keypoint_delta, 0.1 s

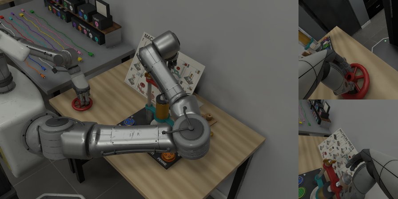R 75 764 1004, 0 100 1, 22 0 98, 65, tips 12 10 134, 26 91 135, 6 91 135, -11 43 71. L -329 1081 1184, 0 100 0, -62 0 78, 23, tips 15 -31 134, 27 -70 135, 7 -71 135, -11 -47 60. Base. Camera 1869, 1 67 74, 100 -2 0

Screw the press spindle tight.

R500500504499500495501500504t500499501i500501500m500500500r500500500 L500501500509500488491499512t501477493i498513496m500509496r500500500 B500500500
